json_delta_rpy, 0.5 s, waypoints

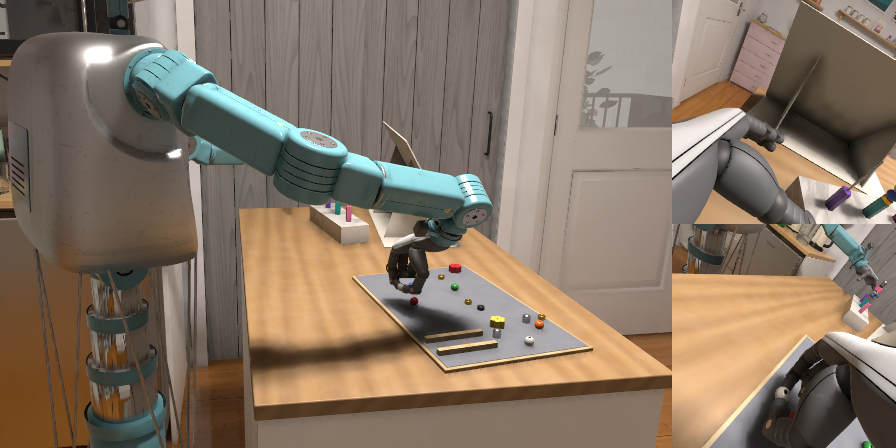R 372 -477 41, -17 2 -99, 14 99 -1, 4, tips 18 33 106, 18 59 108, 7 45 65. L 635 193 95, -8 -92 -37, -99 4 12, 96, tips 15 12 123, 21 -106 124, 4 -106 125. Base. Camera -360 -1256 463, 57 77 -27, 81 -59 2

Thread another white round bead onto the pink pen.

{"right": {"position": {"x": 50.1, "y": 94.4, "z": 63.9}, "rotation": {"roll": 0.2, "pitch": 0.3, "yaw": -10.9}, "grip": 0.00, "thumb": {"thumb_x": -0.1, "thumb_y": 0.8, "thumb_z": -1.2}, "index": {"index_x": 0.5, "index_y": -4.2, "index_z": -1.8}, "middle": {"middle_x": 0.0, "middle_y": -0.4, "middle_z": 0.2}}, "left": {"position": {"x": 0.0, "y": 0.3, "z": -0.2}, "thumb": {"thumb_x": 0.0, "thumb_y": -0.1, "thumb_z": 0.0}}, "base": {"forward": -0.3, "left": -0.1, "turn_left": 0.0}}
